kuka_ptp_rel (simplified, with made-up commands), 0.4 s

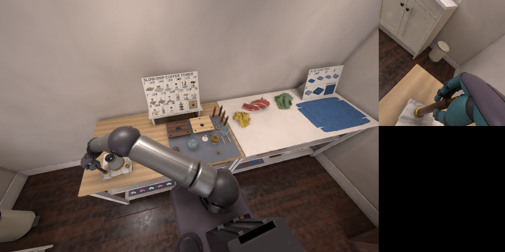R joints -51 72 -1 55 -131 -29 105, 449 590 144, 2 1 -100, 5 100 1, 12, tips 15 32 125, 24 59 125, 6 60 125, -10 41 63, -22 40 57. Torso joints 822. Base. Camera 13 133 919, 57 -19 -80, -32 -95 0

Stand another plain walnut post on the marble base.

PTP_REL {A1 -1.22, A2 1.27, A3 -1.59, A4 -1.48, A5 -0.45, A6 -0.32, A7 1.62}
GRIP(0.0)
